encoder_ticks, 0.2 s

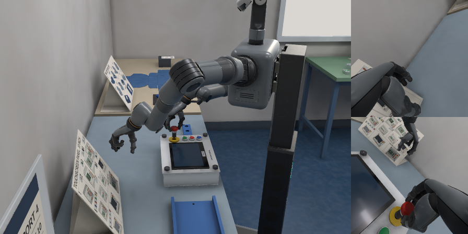R joints 22 34 -64 126 11 -72 40, 402 41 145, 0 0 -100, 76 64 0, 30, tips 16 22 123, 26 69 124, 6 68 125, -14 42 56. L joints 80 91 -124 119 16 -28 97, 522 330 152, -1 1 -100, -100 0 1, 57, tips 16 -10 124, 27 -83 125, 6 -83 125, -13 -40 66. Torso joints 762. Base. Camera -180 1557 928, 32 -85 -41, -93 -36 1
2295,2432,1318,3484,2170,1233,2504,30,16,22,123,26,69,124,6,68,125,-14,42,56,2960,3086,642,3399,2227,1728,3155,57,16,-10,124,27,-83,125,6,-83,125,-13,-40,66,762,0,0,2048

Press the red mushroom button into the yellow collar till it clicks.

2285,2436,1312,3476,2154,1250,2505,16,18,36,121,25,62,123,6,63,123,-13,42,56,2959,3088,642,3401,2225,1727,3156,57,16,-10,124,26,-84,125,6,-84,125,-13,-40,66,762,0,0,2048
